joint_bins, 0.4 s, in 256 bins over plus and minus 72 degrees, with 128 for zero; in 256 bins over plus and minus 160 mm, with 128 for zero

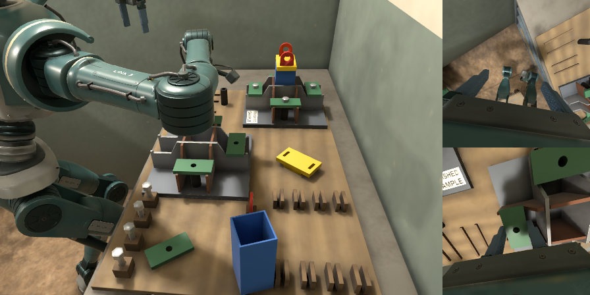R joints 87 77 -89 128 -92 89 -80, 343 -308 99, 0 0 -100, -76 -65 0, 43. L joints 112 33 -88 104 -68 99 -107, 404 102 266, 0 0 -100, 0 -100 0, 110. Torso joints 321. Base. Camera -110 -890 549, 52 61 -60, 73 -68 -5

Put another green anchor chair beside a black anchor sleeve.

127 128 127 128 127 127 128 78 128 128 128 128 128 128 128 255 128 128 128 128
